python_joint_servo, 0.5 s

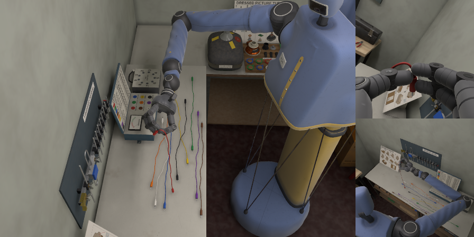R joints 66 41 -75 118 -8 -13 133, 783 145 1326, 44 89 -6, 78 -35 52, 0, tips 0 -14 160, 15 4 159, -15 11 161. Torso joints 865. Base. Camera 898 1048 2503, -14 -62 -77, -97 24 -2
arm.servo_j([1.160, 0.711, -1.307, 2.061, -0.135, -0.228, 2.320])
arm.gripper.move(0.000)
arm.move_thumb(0.000, -0.014, 0.160)
arm.move_index(0.015, 0.004, 0.159)
arm.move_middle(-0.015, 0.011, 0.161)
torso.move(0.865)
base.move(0.000, 0.000, 0.000)

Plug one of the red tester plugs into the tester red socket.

arm.servo_j([1.199, 0.698, -1.286, 2.010, -0.149, -0.312, 2.364])
arm.gripper.move(0.001)
arm.move_thumb(0.000, 0.001, 0.149)
arm.move_index(0.015, -0.006, 0.153)
arm.move_middle(-0.015, -0.004, 0.153)
